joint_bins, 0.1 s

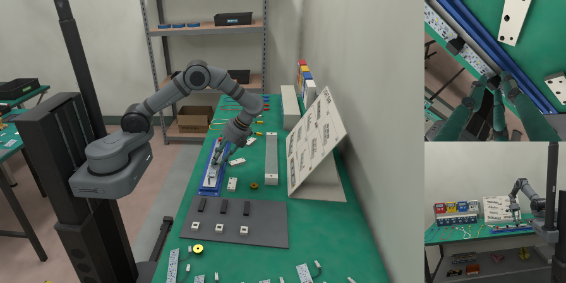R joints -64 53 50 82 -22 94 70, 409 225 55, -51 1 -86, 86 0 -51, 32. Torso joints 798. Base. Camera 599 -778 734, -17 85 -50, 98 16 -7

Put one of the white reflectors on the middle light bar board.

128 127 126 129 129 126 118 118 128 128 128 128
